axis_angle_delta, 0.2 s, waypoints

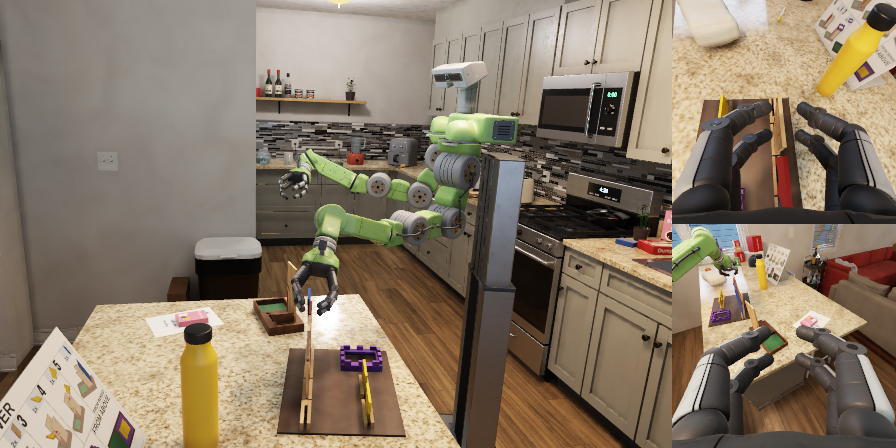R 658 -42 1276, 21 90 -38, 97 -22 -1, 27, tips 18 -22 147, 18 21 146, -18 21 147, -18 -21 147. L 491 723 1146, 11 74 -66, 99 -5 11, 27, tips 19 21 146, 18 -21 147, -18 -22 146, -18 21 147. Base. Camera 389 1831 1620, 4 -97 -24, -100 -6 4

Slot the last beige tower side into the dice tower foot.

right position: 0.0 -0.1 0.0; gripper: 2.7; thumb: 0.0 0.0 -0.1; index: 0.0 0.0 0.0; middle: 0.0 0.1 0.0; ring: 0.0 0.0 0.0
left position: 0.2 0.2 -1.6; rotation: -0.38 0.65 -0.65 0.7; gripper: 2.0; thumb: 0.0 -0.4 0.0; index: 0.0 0.4 -0.1; middle: 0.0 0.4 0.0; ring: 0.0 -0.5 -0.1
base: 0.0 0.0 0.0
